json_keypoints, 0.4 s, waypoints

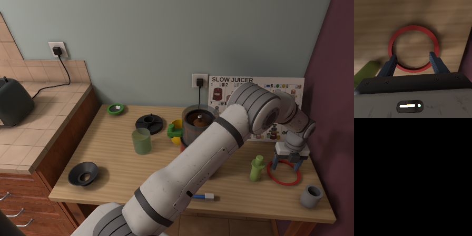R 668 -253 42, 0 0 -100, 45 -89 0, 74. Base. Camera -56 -226 816, 64 43 -64, 53 -85 -4
{"arm": {"points": [667.4, -252.6, 161.5, 646.7, -211.0, 41.3, 688.8, -295.0, 41.7]}, "base": [0.0, 0.0, 0.000]}

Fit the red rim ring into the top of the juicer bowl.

{"arm": {"points": [667.8, -253.8, 144.6, 646.9, -210.1, 24.4, 689.5, -298.3, 24.8]}, "base": [0.1, 0.0, 0.000]}
